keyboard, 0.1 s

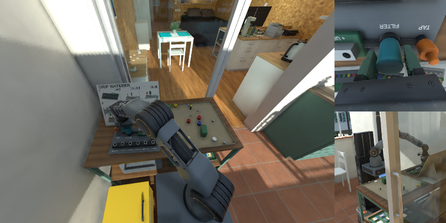R -268 622 428, 0 100 0, -98 0 -22, 52. Base. Head -7 47. Camera 693, 0 73 68, 100 0 0

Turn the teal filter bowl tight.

> q1
